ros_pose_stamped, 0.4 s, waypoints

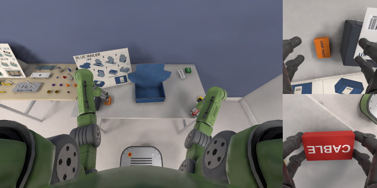R 413 -424 33, 0 0 -100, -59 80 0, 79, tips 18 -50 147, 18 45 147, -18 46 147, -18 -49 146. L 471 301 118, 0 0 -100, -1 100 0, 97, tips 19 56 147, 18 -57 147, -18 -56 147, -18 56 147. Base. Head 0 58. Camera 102 -1 788, 53 0 -85, 0 -100 0
right_pose: {position: {x: 0.4130, y: -0.4244, z: 0.0328}, orientation: {x: -0.313, y: 0.950, z: 0.000, w: 0.001}}
right_gripper: {position: 0.0789}
right_thumb: {thumb_x: 0.0184, thumb_y: -0.0498, thumb_z: 0.1472}
right_index: {index_x: 0.0184, index_y: 0.0451, index_z: 0.1465}
right_middle: {middle_x: -0.0184, middle_y: 0.0456, middle_z: 0.1466}
right_ring: {ring_x: -0.0184, ring_y: -0.0489, ring_z: 0.1462}
left_pose: {position: {x: 0.4710, y: 0.3013, z: 0.1176}, orientation: {x: -0.004, y: 1.000, z: -0.002, w: 0.001}}
left_gripper: {position: 0.0969}
left_thumb: {thumb_x: 0.0187, thumb_y: 0.0563, thumb_z: 0.1470}
left_index: {index_x: 0.0184, index_y: -0.0566, index_z: 0.1470}
left_middle: {middle_x: -0.0184, middle_y: -0.0565, middle_z: 0.1469}
left_ring: {ring_x: -0.0184, ring_y: 0.0564, ring_z: 0.1466}
base: {forward: 0.0000, left: 0.0000, turn_left: 0.000}
head: {pan: 0.000, tilt: 1.012}

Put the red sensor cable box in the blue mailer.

right_pose: {position: {x: 0.4366, y: -0.3651, z: 0.0813}, orientation: {x: -0.268, y: 0.964, z: 0.000, w: 0.003}}
right_gripper: {position: 0.0642}
right_thumb: {thumb_x: 0.0184, thumb_y: -0.0393, thumb_z: 0.1469}
right_index: {index_x: 0.0184, index_y: 0.0243, index_z: 0.1442}
right_middle: {middle_x: -0.0184, middle_y: 0.0257, middle_z: 0.1444}
right_ring: {ring_x: -0.0184, ring_y: -0.0243, ring_z: 0.1441}
left_pose: {position: {x: 0.4707, y: 0.3016, z: 0.1176}, orientation: {x: -0.004, y: 1.000, z: -0.002, w: 0.001}}
left_gripper: {position: 0.0972}
left_thumb: {thumb_x: 0.0187, thumb_y: 0.0565, thumb_z: 0.1469}
left_index: {index_x: 0.0184, index_y: -0.0569, index_z: 0.1470}
left_middle: {middle_x: -0.0184, middle_y: -0.0568, middle_z: 0.1468}
left_ring: {ring_x: -0.0184, ring_y: 0.0567, ring_z: 0.1466}
base: {forward: 0.0000, left: -0.0001, turn_left: 0.000}
head: {pan: -0.002, tilt: 1.011}
